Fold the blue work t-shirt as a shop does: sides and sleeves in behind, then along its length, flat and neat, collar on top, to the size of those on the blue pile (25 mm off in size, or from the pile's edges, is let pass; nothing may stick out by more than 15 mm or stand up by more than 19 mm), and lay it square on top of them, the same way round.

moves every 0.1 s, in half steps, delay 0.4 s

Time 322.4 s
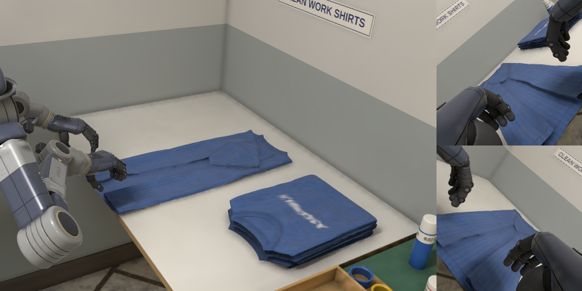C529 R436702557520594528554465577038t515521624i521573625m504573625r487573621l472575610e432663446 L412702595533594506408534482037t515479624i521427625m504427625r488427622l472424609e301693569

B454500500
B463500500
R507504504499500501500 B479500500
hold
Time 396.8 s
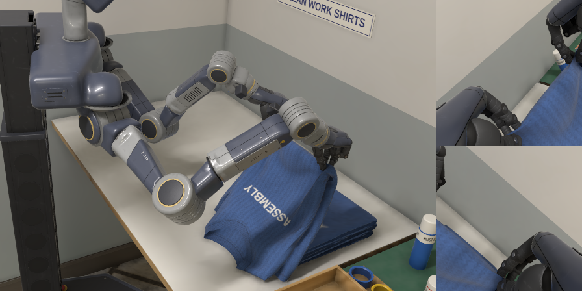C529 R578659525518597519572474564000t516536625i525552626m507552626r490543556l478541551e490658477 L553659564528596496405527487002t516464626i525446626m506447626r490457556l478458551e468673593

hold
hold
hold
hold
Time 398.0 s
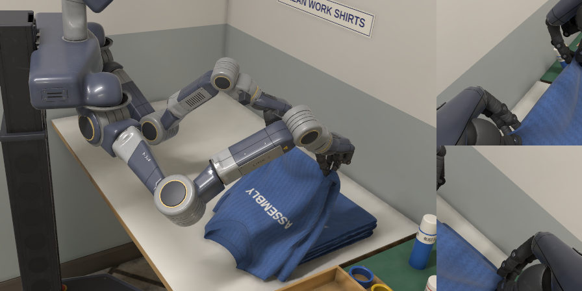C529 R581664527518597519572474564000t516536625i525552626m507552626r490543556l478541551e491660479 L555664566528596497405528488002t516464626i525446626m506447626r490457556l478458551e467676595

R521524516 L521524516501500499500
R522526515501500499500 L522526518502500496500
R522526518502500496500 L522528518
R525528518 L523530519
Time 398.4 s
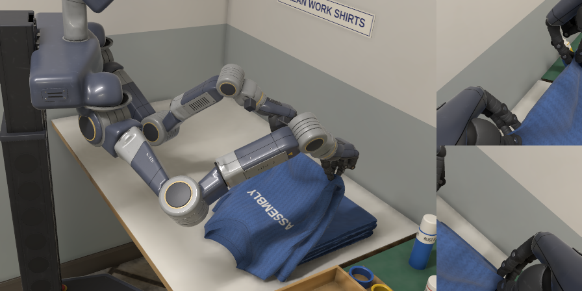C529 R585668530519596520572473564000t516536625i525552626m507552626r490543556l478541551e493662481 L560668568529596497405529488002t516464626i525446626m506447626r490457556l478458551e468678597

R525528518 L525528518500500497500
R525528518501500499500 L525528518
R525528521502500496500 L526528519502500496500
R525530521502500496500 L526530519
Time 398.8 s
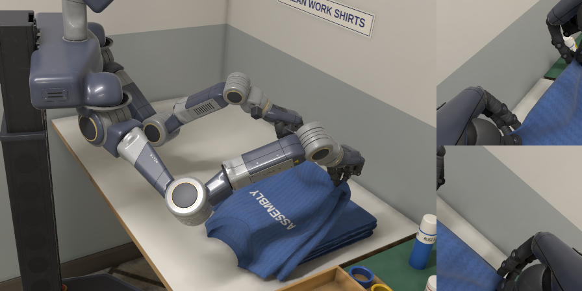C529 R590675533520596521571471564000t516536625i525552626m507552626r490543556l478541551e496665485 L565675572531595498405530488002t516464626i525446626m506447626r490457556l478458551e468680600

R525530518e515502522 L523530519503500497500
R525528518502500496500 L523528519502500496500
R525526518 L525528518502500496500
R523528519502500496500 L523528519502500496500
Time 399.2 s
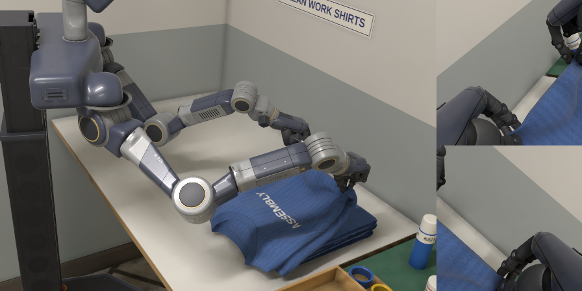C529 R597681537521595521571470564000t516536625i525552626m507552626r490543556l478541551e499667490 L572681576532595499406532488002t516464626i525446626m506447626r490457556l478458551e469681603

R523526519503502494500 L523526519502500496500
R522524518 L522526518502500496500
R521524516502500496500 L522522518502500496500
R521522516 L519522518502500496500
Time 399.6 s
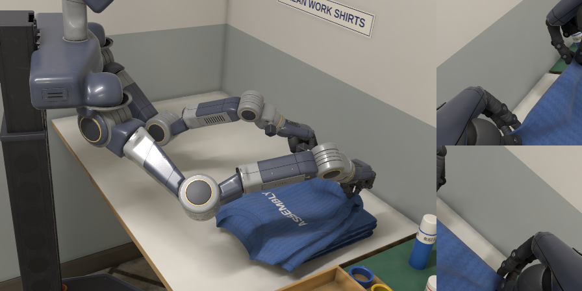C529 R603688541523595523570468564000t516536625i525552626m507552626r490543556l478541551e502668495 L578688579534594500406533489002t516464626i525446626m506447626r490457556l478458551e470682606

R518522516502500496500 L518520516502500496500
R517516515 L517520515502500496500
R515516513502500496500 L515516513502500496500
R514512512 L514514512
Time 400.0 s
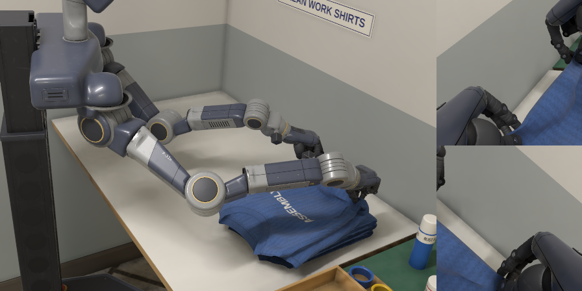C529 R609694545526594524569465563000t516536625i525552626m507552626r490543556l478541551e504669501 L583694583536593501407536489002t516464626i525446626m506447626r490457556l478458551e471682608

R510512510503500497500 L511512512503500497500
R504506507 L505506509
hold
hold
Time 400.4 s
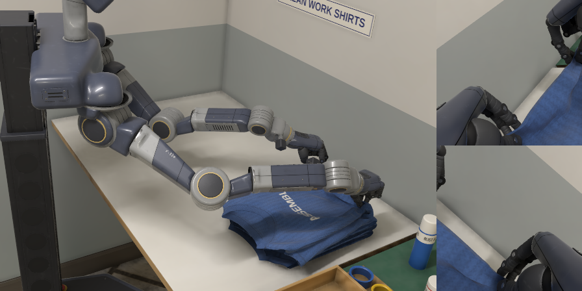C529 R613699548528593525568463563000t516536625i525552626m507552626r490543556l478541551e507669506 L588699586538592502408538490002t516464626i525446627m506447626r490457556l478458551e472681610

L497498500
hold
hold
hold
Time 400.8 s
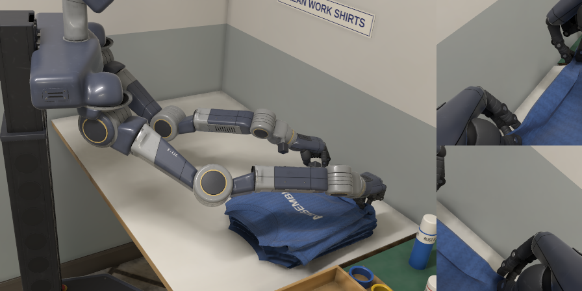C529 R615701549528592527568461562000t516536625i525552626m507552626r490543556l478541551e508669509 L590701588539592504409539490002t516464626i525446627m506447626r490457556l478458551e473680611

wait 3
R500498503 L498498504
R501498504500500497500 L500500506500500497500
R500498506 L503500506
R501500504500500497500 L503500506503500497500
R501500504502500496500 L503500506
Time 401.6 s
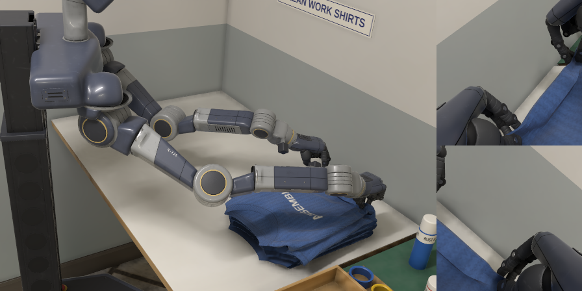C529 R615701549528592527568461562000t516536625i525552626m507552626r490543556l478541551e508669509 L590701587539592504409539490002t516464626i525446627m506447626r490457556l478458551e473680610

R501500504 L501502504500500497500
R501500504501500499500 L501500504500500497500
R501498504501500499500 L501500504
L500498503501500499500
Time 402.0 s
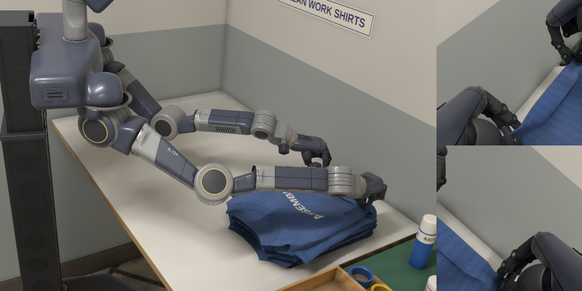C529 R616701550530592527567460562000t516537625i525552626m507552626r490543556l478541551e508669510 L591701588540591505409541491002t516464626i525446627m506447626r490457556l478458551e473680611

hold
L496500501
hold
hold
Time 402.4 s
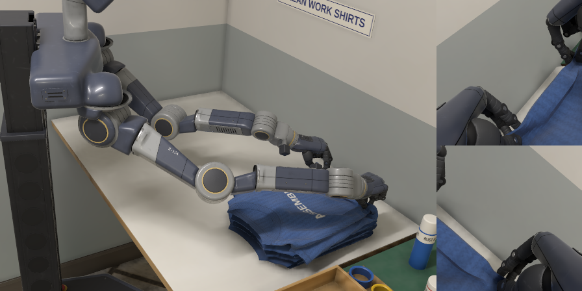C529 R617702550531591528567458561000t516537625i525552626m507552626r490543556l478541551e509669511 L592701589541591505410542491002t516464626i525446627m506447626r490457556l478458551e474680611

hold
Rt504539480i495483491m498483489r500500501l500500501 Lt503461480i494520491m499517489r500501501l500500501
Rt501519491i498497497m499497495r500499502l501499503 Lt501481491i497505496m500503495r500501502l500500503
Rt500494498i500514500m500514499r500498505l501498507 Lt499506498i500488499m501487499r500501505l501502507
Rt500483499i502518499m500518499r500497508l500499505 Lt499516499i500483498m501482499r500502506l501502504
Rt499479500i501519499m500519500r500498507l500499503 Lt499519500i500483499m500482500r500501504l500501503
Rt499485501i500511500m500511501l500500502 Lm500489500l500500502
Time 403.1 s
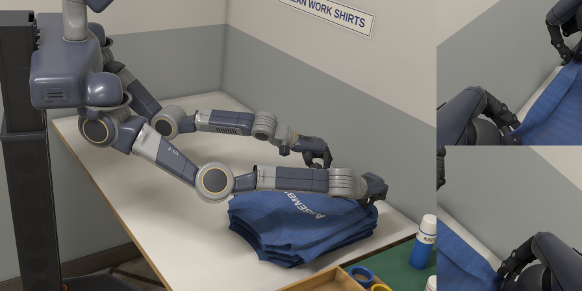C529 R617702550531591528567458561001t516537625i524552626m506552626r490543556l478541551e509669511 L592702589542591505410542491002t516464625i525446627m506447626r490457556l478458551e474680611

Rt500495500i500503500m500504500r500500502 Lt500506500i500497500m500497500r500500502
Rl500500502
Rt500499501m500499500r500500501 Lr500500502l500500501
Rt500499501 Lr500500502
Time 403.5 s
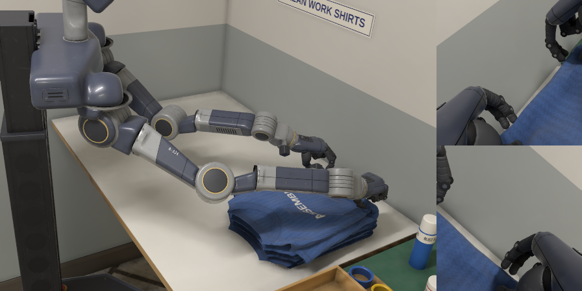C529 R617702550531591528567458561029t515525624i524570625m506569625r490540564l478540557e509669512 L592702589542591505410542491029t515475624i524430625m507430625r490459562l479460556e474680611

hold
Lt500500501l501501501
R497498503501502499500 L497498503500502497500r500501501
R500498503502502496500 L500496503502502496500
R501496504504504493500 L501496504503502494500
R504496504506504492500 L504496504504504493500t499500500
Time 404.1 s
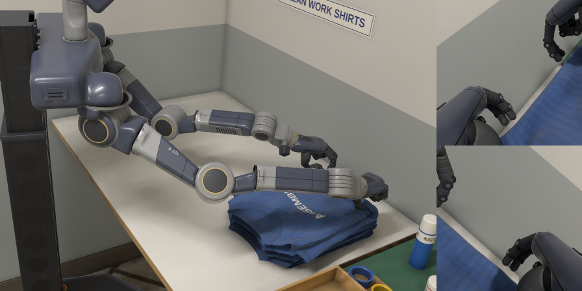C529 R617702550531591528567458561037t515521625i524573625m506573625r490540566l478539559e509669511 L592702589542591505410542491038t515480624i524427625m507427625r490459565l478460558e473680611

R504496504506504492500 L504496504506504492500
R505494506506506492500 L504496504507504490500
R505494509507506490500t499500500 L505496506506504489500
R505496509506506489500 L505498509506504489500
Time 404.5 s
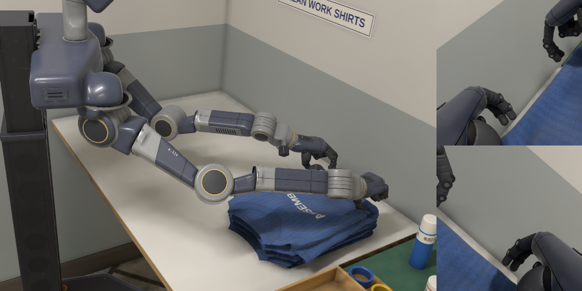C529 R618701551534589529567455560037t515520625i524573625m506573625r490540566l478539559e508670511 L593701589544590506411544493037t515480625i524427625m507427625r490460566l479461559e473681612

R508496509506504489500t499501499 L507498510507502487500
R508498509507500487500 L510498510507500487500
R508498509509500486500 L511498509507500487500
R507498507507500487500t500501500 L508498509507500487500
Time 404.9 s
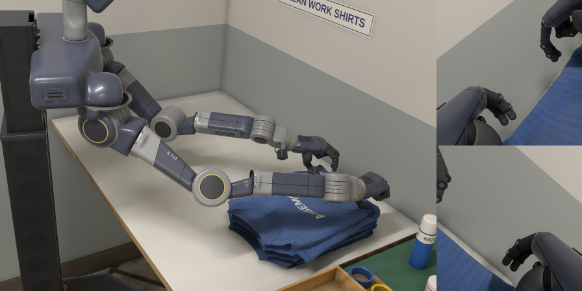C529 R620701552541586532566448554038t515520625i524573625m506573625r490540566l478539559e507673512 L594701590550586509414551498037t515479625i524427625m507427625r490460566l479461559e473682613

R504496507506500492500 L503496506505500490500t500499499
R498490504503500494500t501501500 L498492504
R494482503 L494482503
R492474500499500501500t501501500 L493474501499500501500
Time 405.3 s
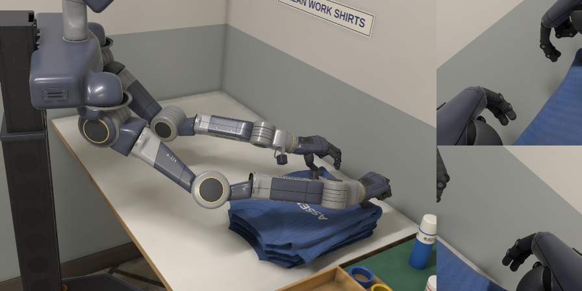C529 R623700553549580536562440550037t514521624i524573625m506573625r490540566l478539559e507676515 L597700592558581513419558502037t515479625i524427625m507427625r490460566l479461559e473682615

R490468498498500504500t500500501 L492468500498500504500
R490464498498500504500e498484480 L490464501
R489464500497500503500t500499500 L489464500499500501500
R487466498 L487470498497500503500
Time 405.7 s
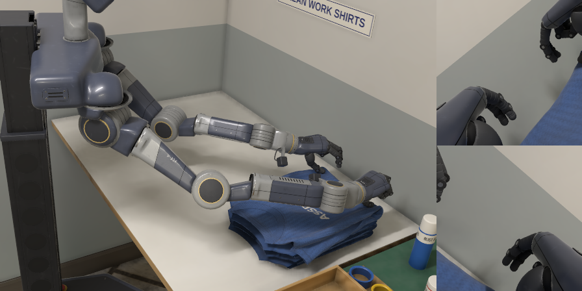C529 R624699554552576538559436549036t515521624i524573625m506573625r490540566l478539559e507676516 L598699593561578515421561503036t515478624i524427625m507427625r490460566l479461559e473683615

R483472497497500503500 L483472497
R476476489497502506500 L475476499498502504500
R469478488497502506500 L467482500497502506500
R465478486496500507500 L463482502497500506500
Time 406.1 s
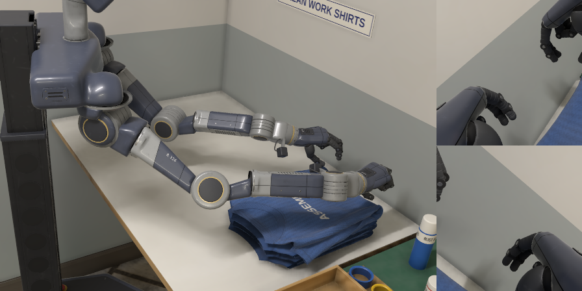C529 R623692554550578537561438550037t515521625i524573625m506573625r490540566l478539559e506674512 L597692592559579514420560502036t515478624i524427625m507427625r490460566l479461559e473682614

R461476485494500508500 L459478500496500507500
R458472482494502508500 L455478501497500508500
R455472482495502510500 L452476501497502508500
R454472480495502510500e481486460 L450474500497502508500e488512490
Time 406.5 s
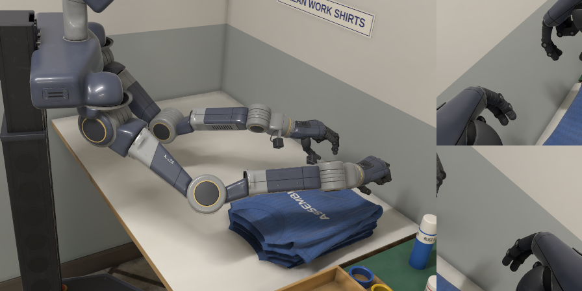C529 R619687551548581535563441550037t515521624i524573625m506573625r490540566l478539559e504675506 L592687591557581512418557502036t515478624i524427625m507427625r490460566l479461559e471685614

R451472477493502510500 L448472500494500508500
R447470476493502513500 L443474498495500510500
R446468474493502513500 L443472498495502510500
R446468474493500513500 L441470498494502511500
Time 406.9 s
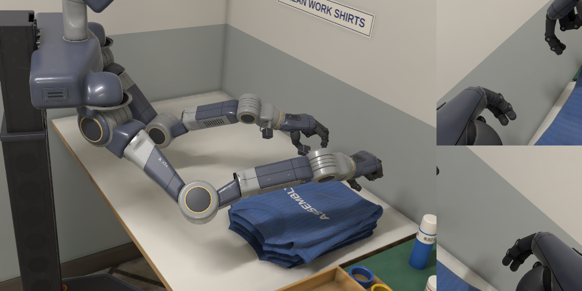C529 R610682547543585531567447552037t515521624i524573625m506573625r490540566l478539559e500674497 L583683591552585510415553501036t515478624i524427625m507427625r490460566l479461559e468689614

R444470473493500513500 L439470500494500511500
R443470471493502513500e478476465 L436470499495500510500
R441470470493502513500e478472465 L435472498497502511500
R440470468493500510500 L435472498497502511500
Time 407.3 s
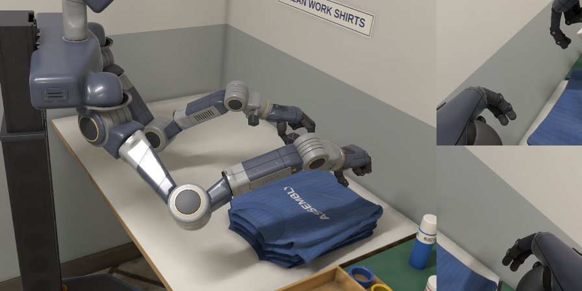C529 R599676541536590525572456553037t515521624i524573625m506573625r490540566l478540559e495671488 L571677590547588506412547500036t515478624i524427625m507427625r490460566l479461559e465691612

R440472468493498510500 L434470499497502508500
R440470468493498510500 L432472498498502507500
R440470468494498511500 L434472497500502508500
R439474467494500511500e473480474 L435472498500502508500
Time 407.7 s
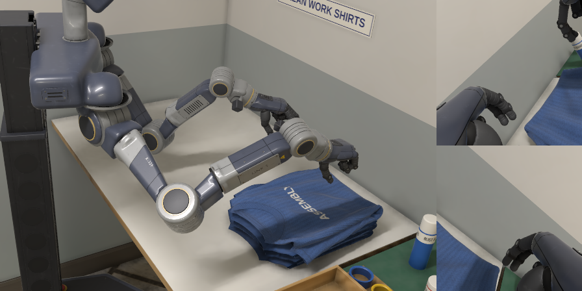C529 R587670534528594520576465554037t515521624i524573625m506573625r490540566l478540559e490666480 L557672589540592502408540499036t515478624i524427625m507427625r490460566l479461559e464692610

R440474468494500508500e473476474 L434472497501502507500
R440474468493498510500e472478477 L432474498500502506500
R440474468493498510500e475480479 L435474498500502506500
R442476467494498508500e474482481 L435474498501502507500
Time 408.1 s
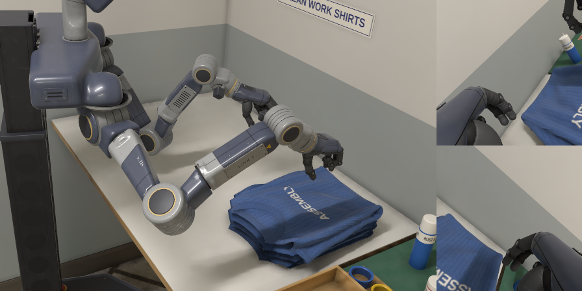C529 R574664527521596515578474557037t515521624i524573625m506573625r490540566l478540559e485663474 L543666588535594500406535500036t515478624i524427625m507427625r490460566l479461559e463692607

R444478467494498508500e472486482 L438476498501502507500
R446478469495498510500e474482484 L439476497500502506500
R446480471495500510500 L442478497500502506500e487484457
R450482473494500508500 L443478498e457478419
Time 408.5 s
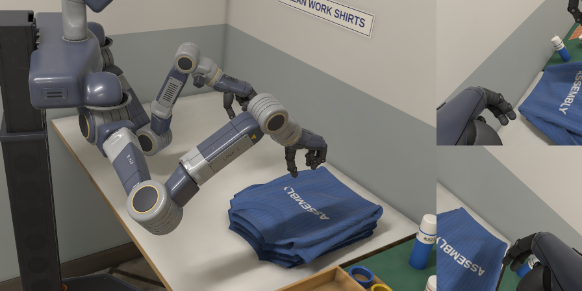C529 R561659519515598510579482558037t515521624i524573625m506573625r490540566l478540559e478658468 L529660587531595499405531502036t515478624i524427625m507427625r490460566l479461559e462690604

R451482472494498508500 L445482497501502504500e439474406
R453484473496498507500 L448484497503502506500e440468416
R457486477496500507500 L452484499503500506500e447468432
R461486479496500507500 L456486500501500504500e451470445
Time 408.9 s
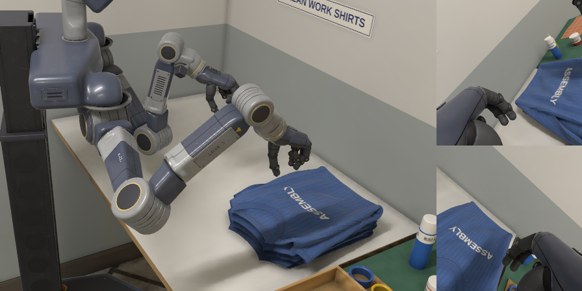C529 R549655511509599507580489559037t515521624i524573625m506573625r490540566l478540559e472655464 L516655586527596499404527503036t515478624i524427625m507427625r490460566l479461559e462687598

R465488481496498507500 L460488502500500503500e456472456
R467490482496498504500 L465488500500502503500e463476464
R476492487497500503500 L472492499e472482477
R487496495 L486496500501500501500e488492490
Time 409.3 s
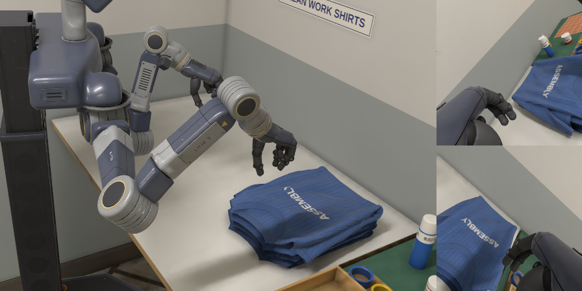C529 R539652505504600503580495560037t515521624i524573625m506573625r490540566l478540559e466652462 L504652585523597499403523504036t515478624i524427625m507427625r490460566l479461559e449681580

hold
R499498501
R499498501
L496498501
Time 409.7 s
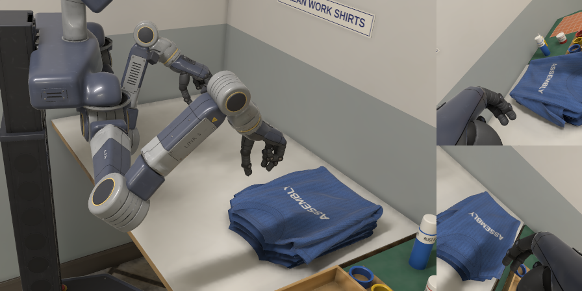C529 R533650501500600500579500561037t515521624i524573625m506573625r490540566l478540559e462651460 L497650585521598498402521505036t515478624i524427625m507427625r490460566l479461559e441676572

Lt501500501
Lt515493501i501489501m500496502r500500501
Lt540475493i502466497m500475504r499500517l500501504
Lt551455478i503445484m499453499r496473548l496493529
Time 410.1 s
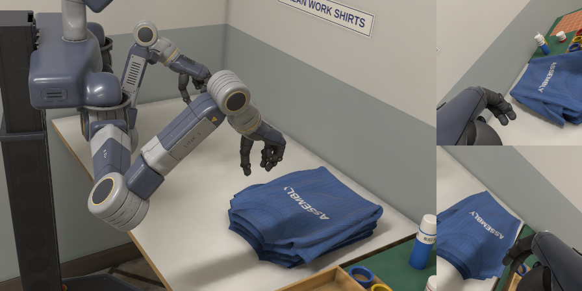C529 R533650500500600500580500561037t515521624i524573625m506573625r490540566l478540559e462650460 L497650585521598499402521505036t515478624i524427625m507427625r490460566l479461559e441676572

Lt538440462i502447477m498438485r491421546l488459544
Lt504438455i500466478m498450479r493402517l477425526
Lt491460469i500483485r496424488l482428501
Lt485481486i500492492m499489491l494453482
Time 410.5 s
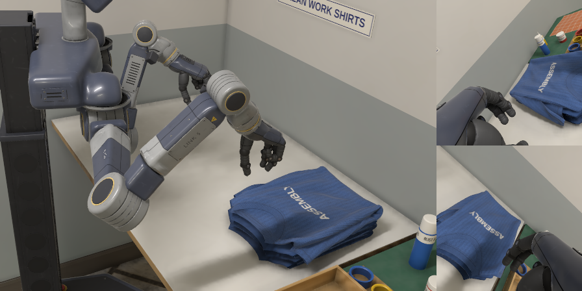C529 R532650500500600500580500561037t515521624i524573625m506573625r490540566l478540559e462650460 L497650585521598499402521505039t531472625i525415626m507420628r490461570l479461560e441676572

Lt491494498i500495495m500492492r500490491l501486490
L497500503m500493493r500494494l502493494
R494504505501498499500 L497508511499504499500i500498498m500495495l501496496e489504497
R493510510 L497520520499508499500i500499498r500497497e487512501
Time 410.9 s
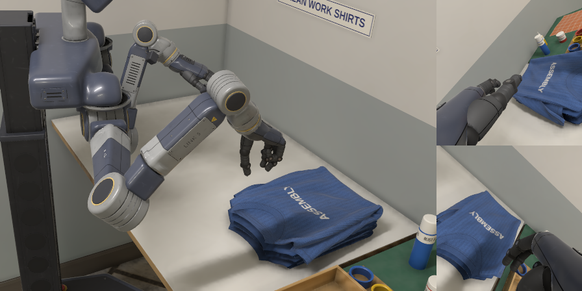C529 R533650500500600500580500561037t515521624i524573625m506573625r490540566l478540559e462650460 L497650585521598499402521505028t565402577i526361602m505355610r482368609l459395599e441676572

R491516511501498499500 L495528524500512497500i501498497l500499499e493522510
R491518514500496497500 L498530527499512496500
R490520515502496496500 L499534528499514496500
R490520515503496497500 L501538530499516496500
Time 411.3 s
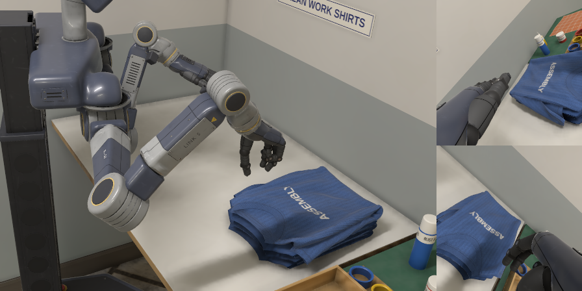C529 R532650501500600500579500561037t515521624i524573625m506573625r490540566l478540559e462651460 L497651586521598498403521506029t556397575i526358599m505347602r482356598l460378586e440676572

R490522515503496497500 L502540528499516496500
R488524517504496496500 L502542528499516496500
R487526518504496496500 L502544528497518494500
R488526519502494496500 L503546527497518494500
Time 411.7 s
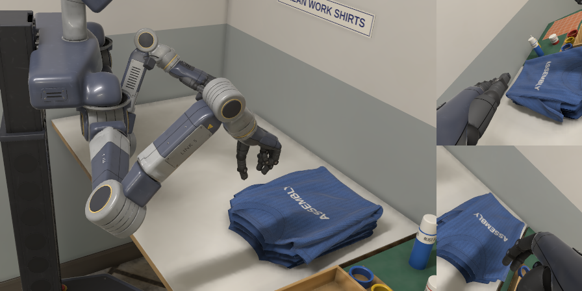C529 R531654503502600501578498563037t515521624i524573625m506573625r490540566l478540559e460656461 L497657591523597496404524516029t556396575i527359600m504346602r482355597l460377585e439682575

R489526521502494496500 L506548524499520496500e488532525
R487528521504496496500 L508550523499520496500e487532524
R487528521504496496500 L508550523497520494500e485534528
R487528521504496496500 L508550520497520494500e485534531
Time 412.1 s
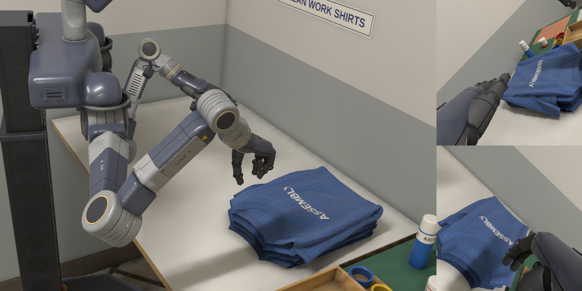C529 R529660507504600504576494565037t515521624i524573625m506573625r490540566l478540559e458662462 L498667597526596491408527528028t556396575i527359600m504346602r482355597l460377585e438689580

R487528521504496496500 L511550517497520494500e483532532
R487530521504496496500 L512552516497520494500e482530531
R489528521503496494500 L514550515496518493500e482526528
R489528521503496494500 L514550512495518494500e482524525
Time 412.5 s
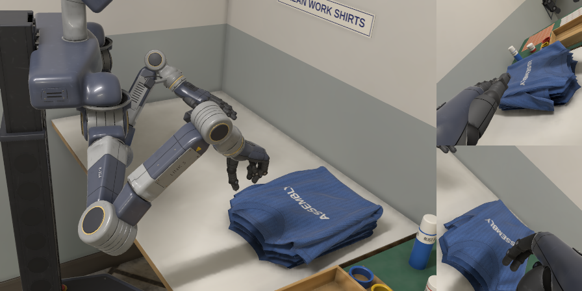C529 R527666511507599507573490568037t515521624i524573625m506573625r490540566l478540559e456670463 L500678601528595486414531541028t556396575i527359600m504346602r482355597l460377585e436697586

R488528519504498496500 L515550505495518494500e484520524
R488526519504498496500e489540524 L517548503495518494500e488516519
R488524519503498497500e498548532 L518546502495516494500
R488524519503496497500e498544532 L521544499496516496500
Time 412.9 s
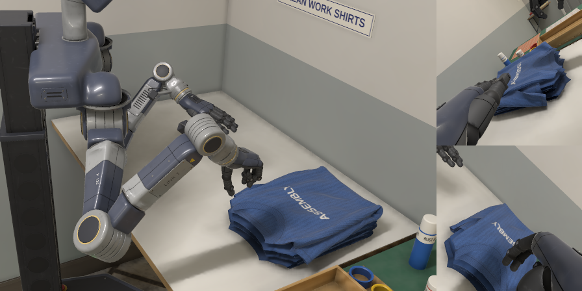C529 R525673516510599510570486569037t515521624i524573625m506573625r490540566l478540559e452678466 L503689604529593480423536552028t556396575i527359600m504346602r482355597l460377585e432703593

R490524518503496497500e492540529 L520542495496514496500
R491522517503498497500e492536529 L519540493496514496500
R492518515503498497500e495536530 L519536493496514496500
R491518514502498496500e495532530 L517534495496512496500
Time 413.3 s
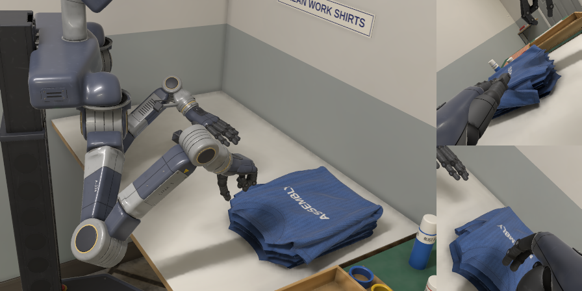C529 R523680520513598514569481570037t515521624i524573625m506573625r490540566l478540559e449689474 L508701605530591471433541562028t556396575i527359600m504346602r482355597l460377585e429707598

R493516513503498497500e494526525 L516530493499510496500
R494512511 L511524495499508496500
R494506508501500499500 L506512497
L500504500
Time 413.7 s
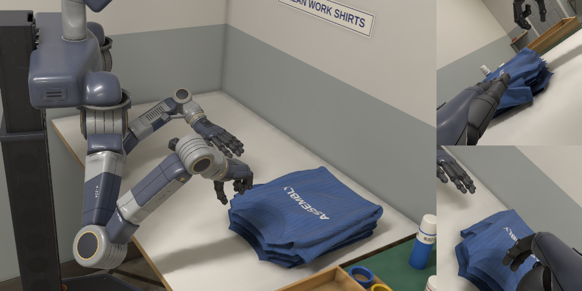C529 R521684523515598516567478571037t515521624i524573625m506573625r490540566l478540559e448695478 L512709603529589466440545567028t556396575i527359600m504346602r482355597l460377585e430708600

hold
hold
hold
R499498501
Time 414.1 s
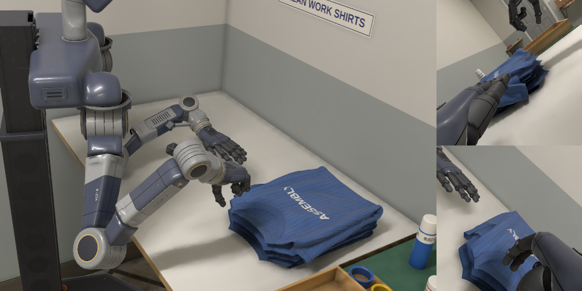C529 R520687526516597518566476571037t515521624i524573625m506573625r490540566l478540559e446699483 L515714602529588463446547570028t556396575i527359600m504346602r482355597l460377585e431708601

R500500500 L500500500
hold
hold
hold
R497498503 L497498503e510490488
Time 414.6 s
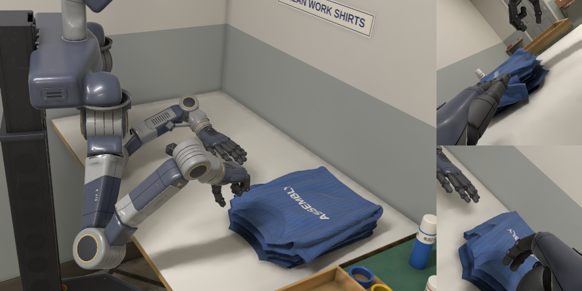C529 R521687526516597518566476571037t515521624i524573625m506573625r490540566l478540559e446699483 L515714602529588463446547569028t556396575i527359600m504346602r482355597l460377585e431708601

Le521474464
Le530460450
Le531454449
Le533450453
Le535446456
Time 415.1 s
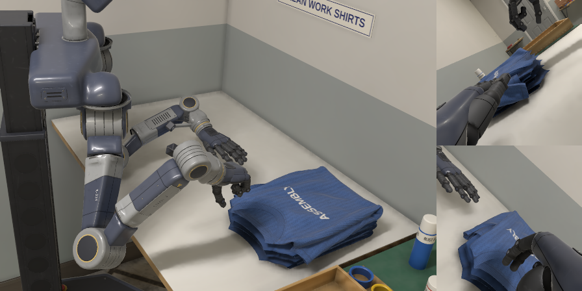C529 R521687525516597518566476571037t515521624i524573625m506573625r490540566l478540559e446699483 L515714602529588463446547569028t556396575i527359600m504346602r482355597l460377585e432707600

Le537442460
Le538438464
Le528454477
hold
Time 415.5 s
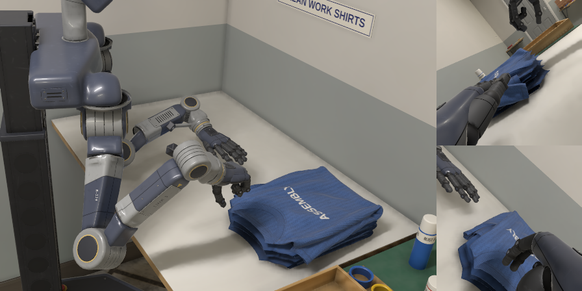C529 R521687525516597518566476571037t515521624i524573625m506573625r490540566l478540559e447699483 L515714602530588463446547569028t556396575i527359600m504346602r482355597l460377585e438698589

hold
hold
R498502510500502500500
R498504518500504500500e507516519
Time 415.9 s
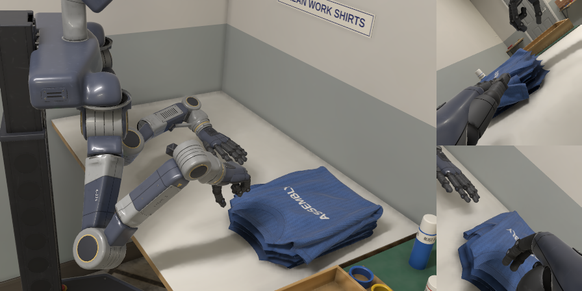C529 R521687525516597518566476571037t515521624i524573625m506573625r490540566l478540559e447699483 L515714602530588463446547569028t556396575i527359600m504346602r482355597l460377585e445686581

R498508524500506500500e508522529
R499510525499508499500e506522530
R499510528500508497500
R499512531501508499500
